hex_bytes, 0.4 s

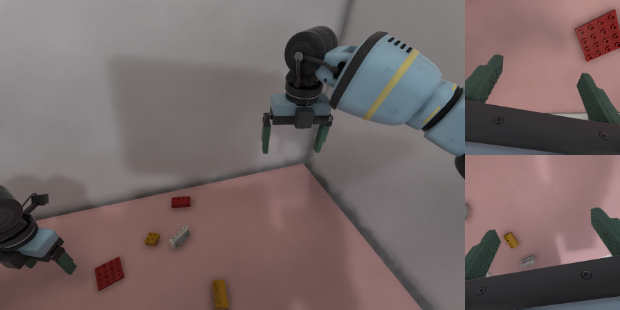R 136 320 419, 0 100 0, 100 0 3, 110. L -421 532 248, 0 100 0, 99 0 -14, 90. Base. Camera 634, 0 63 77, 100 0 0

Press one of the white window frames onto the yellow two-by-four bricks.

800800800800800800000AC2CDA8557FA8052BE2E1800800800
